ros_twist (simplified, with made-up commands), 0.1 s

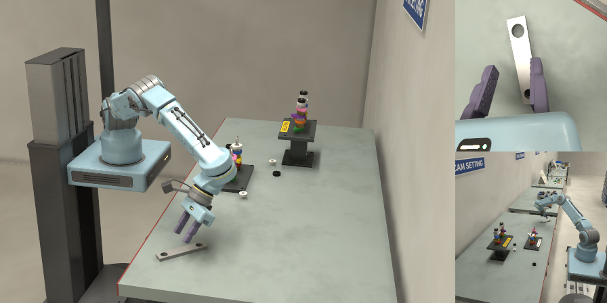R 436 -557 59, -43 -38 -82, -66 75 0, 42. Base. Camera 790 -1773 783, -17 91 -37, 98 20 2

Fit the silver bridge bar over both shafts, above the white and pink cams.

twist: {linear: {x: 0.002, y: 0.002, z: -0.083}, angular: {x: 0.00, y: 0.00, z: 0.00}}
gripper: {position: 0.042}
cmd_vel: {linear: {x: 0.000, y: 0.000}, angular: {z: 0.00}}
